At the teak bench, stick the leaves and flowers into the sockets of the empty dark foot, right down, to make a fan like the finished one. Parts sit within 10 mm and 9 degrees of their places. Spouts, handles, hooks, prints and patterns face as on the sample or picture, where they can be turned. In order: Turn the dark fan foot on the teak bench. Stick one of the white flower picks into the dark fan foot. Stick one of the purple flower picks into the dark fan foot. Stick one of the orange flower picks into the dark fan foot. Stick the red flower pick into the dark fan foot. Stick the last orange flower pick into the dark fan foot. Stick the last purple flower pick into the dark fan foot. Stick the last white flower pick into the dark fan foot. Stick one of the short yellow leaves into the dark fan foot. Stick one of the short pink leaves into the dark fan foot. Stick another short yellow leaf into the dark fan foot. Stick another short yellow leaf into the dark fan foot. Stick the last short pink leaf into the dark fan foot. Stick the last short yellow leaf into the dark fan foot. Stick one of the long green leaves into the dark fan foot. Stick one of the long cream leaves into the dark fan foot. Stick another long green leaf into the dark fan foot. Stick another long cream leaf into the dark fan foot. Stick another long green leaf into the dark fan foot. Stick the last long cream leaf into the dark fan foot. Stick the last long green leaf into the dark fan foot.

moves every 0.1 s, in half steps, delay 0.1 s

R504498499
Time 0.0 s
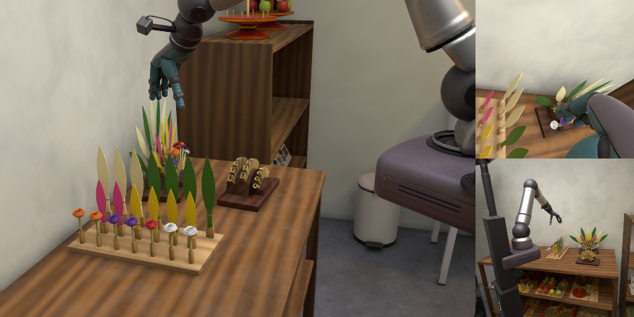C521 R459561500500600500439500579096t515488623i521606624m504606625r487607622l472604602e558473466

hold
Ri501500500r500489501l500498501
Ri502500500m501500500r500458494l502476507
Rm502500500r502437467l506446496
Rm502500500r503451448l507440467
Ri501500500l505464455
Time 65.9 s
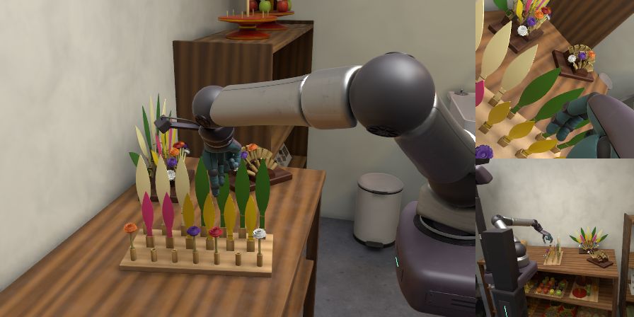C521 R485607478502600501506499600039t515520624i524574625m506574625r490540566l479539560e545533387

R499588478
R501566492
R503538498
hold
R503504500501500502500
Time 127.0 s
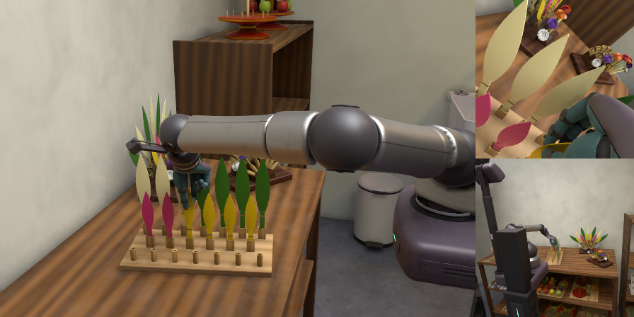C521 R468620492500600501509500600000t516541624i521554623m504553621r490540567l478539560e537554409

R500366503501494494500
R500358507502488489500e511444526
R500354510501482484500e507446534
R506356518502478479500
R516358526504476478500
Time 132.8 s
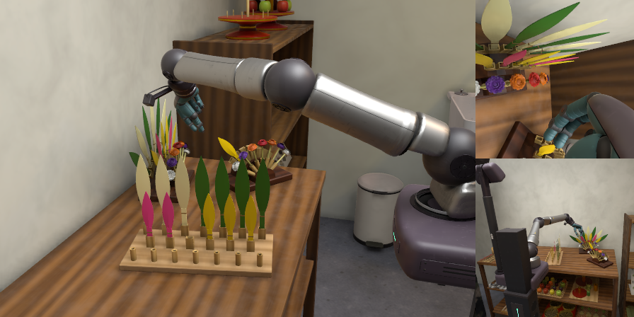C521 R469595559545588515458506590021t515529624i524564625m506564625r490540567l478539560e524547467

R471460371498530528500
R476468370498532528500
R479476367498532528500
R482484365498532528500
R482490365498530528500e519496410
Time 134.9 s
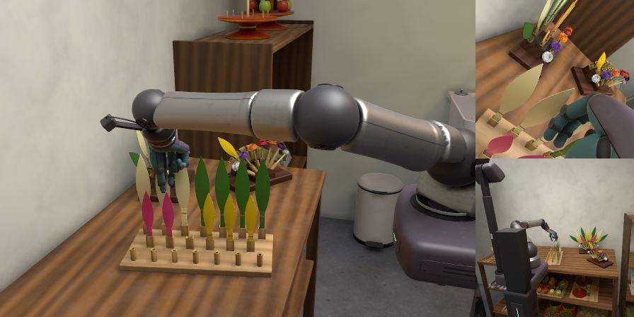C521 R456610493500600500510500600021t515529624i524564625m506564625r490540567l478539560e532550420

R503572500e488540494
R503564500
R504550502
R504530502
hold
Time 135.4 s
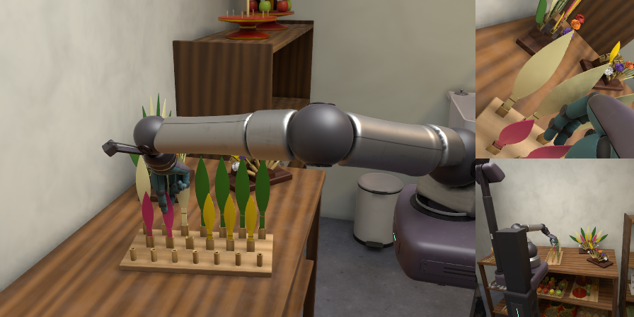C521 R455624493501600500509500600021t515529624i524564625m506564625r490540567l478539560e530557419

hold
hold
hold
Rt501514498i498492498m498491496
hold
Rt502514498i498492498m499491497
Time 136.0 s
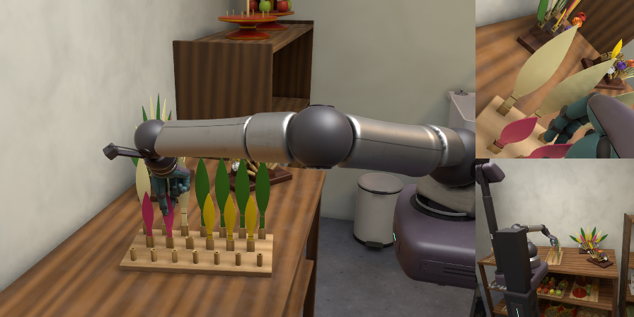C521 R455624493500600500509500600009t516536624i522560624m505559623r490540567l478539560e530557419

Rt501508499i499493498m500493498
Rt501511498i499493498m500493498
Rt502515495i499492498m500492497
Rt502520492i499492497m500491495
Rt502522490i500490496
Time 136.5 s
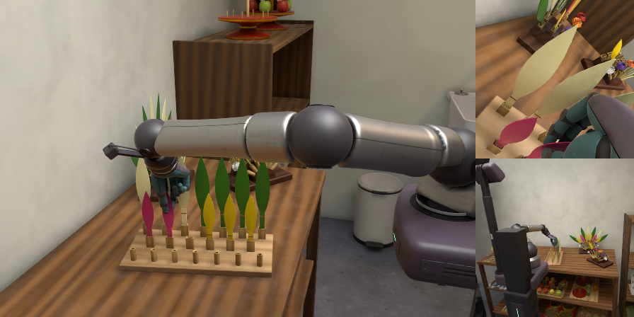C521 R455624493500600500509500600000t516542624i521555624m504554622r490540567l478539560e530557419

Rt502523489
Rt502523488
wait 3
R501484502
R501466502
R501436502
R503412500
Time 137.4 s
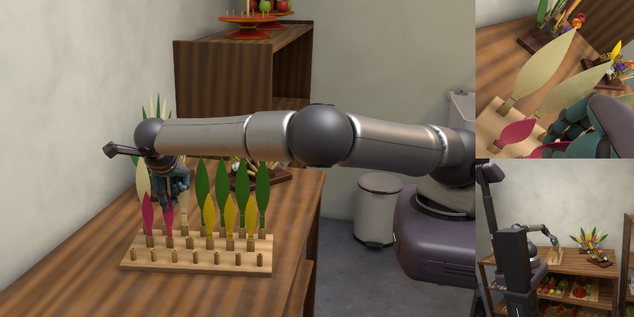C521 R455622493501600500509500600000t516543623i522555624m503554622r490540567l478539560e530556419

R501386502499496498500
R502370503501490494500e514448517
R503360508500480490500e516444523
R505358511502472486500
R513358515501468484500
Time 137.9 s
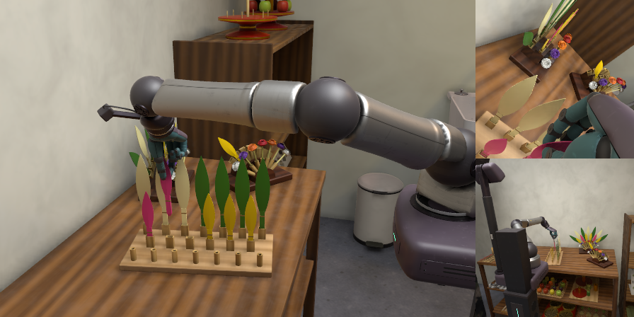C521 R455600493503600500504500600000t517543623i522555624m503554621r490540567l478539560e533546421

R522362521502466482500
R540370533502464482500
R559384544502462482500
R581408555502462482500
R598436565503462480500e560432501
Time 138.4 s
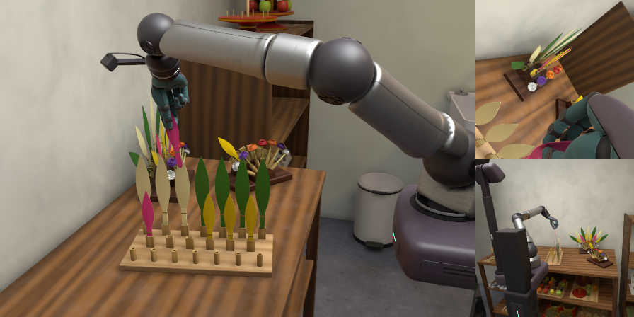C521 R463570500516599504477500597000t517543623i522555624m503554621r490540567l478539560e542528428

R607464578502462479500e560436504
R606484589502460479500e555442512
R593500603502460479500
R579512613503462480500
R558522623503464480500
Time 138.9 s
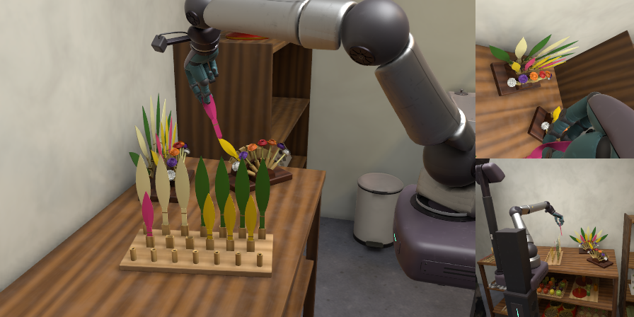C521 R483564517528595512451504587000t517543623i522555624m503554621r490540567l478539560e552516432

R540530631503466483500
R522534634502472486500
R509536636501480492500
R499536636
R493540638
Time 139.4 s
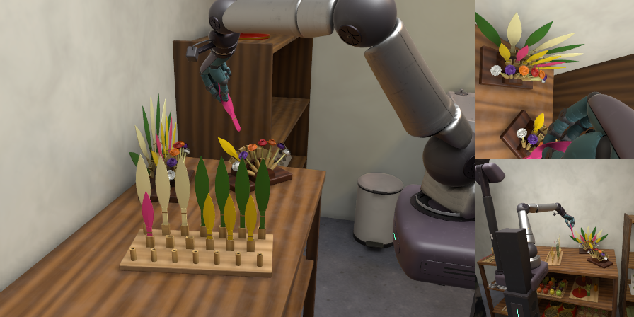C521 R489571545535591520435509575000t517543623i522555624m503554621r490540567l478539560e547515450

R492544636500498500500e447548604
R493548635
R497556630
R502566624
R509574609
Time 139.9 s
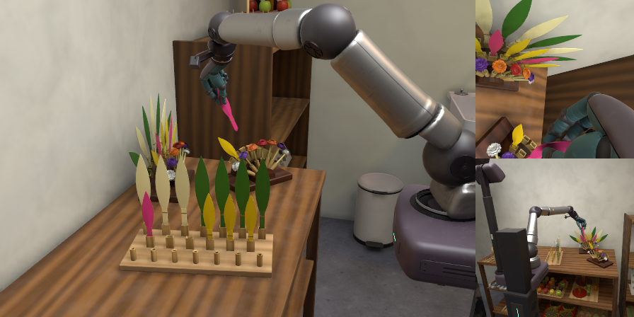C521 R487579570536591520434509575000t517543623i522555624m503554621r490540567l478539560e539523468

R517578589
R519568560
R518554536
R512530516
hold
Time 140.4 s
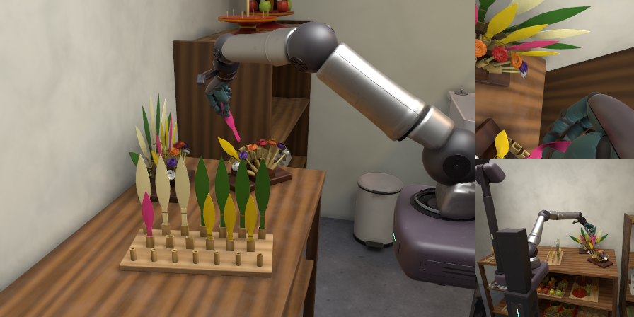C521 R490595588535591520434509575000t517543623i522555624m503554621r490540567l478539560e536532483

R503504500
hold
hold
hold
hold
R503498498
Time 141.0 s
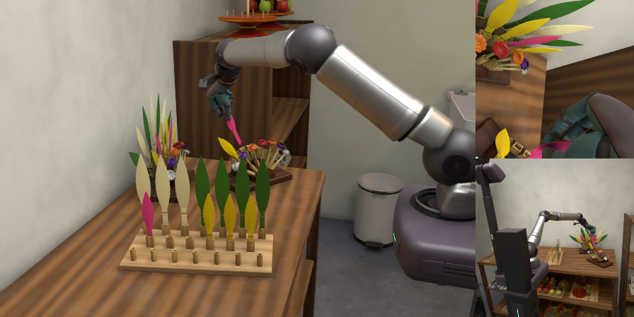C521 R490596588535591520434509574000t517543623i522555624m503554621r490540567l478539560e536532483

R502498496
hold
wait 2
R508510501503500500500
R515522504506500501500
R520538508507500500500
